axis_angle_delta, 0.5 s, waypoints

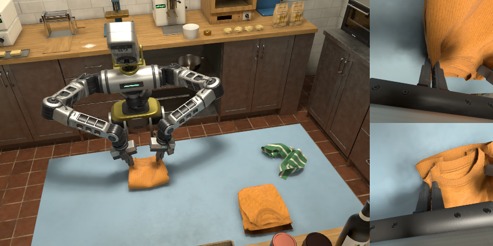R 418 -50 859, -5 21 -98, 1 98 21, 4. L 417 84 858, -6 -22 -97, 2 -98 22, 5. Base. Camera 1515 33 1932, -78 13 -62, 18 98 -2

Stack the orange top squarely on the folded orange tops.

right position: 0.2 0.0 1.6; rotation: 0.14 0.99 -0.01 2.5; gripper: 0.3
left position: 0.3 -0.1 1.6; rotation: 0.01 0.99 -0.17 2.0; gripper: 0.4
base: 0.0 0.0 0.0
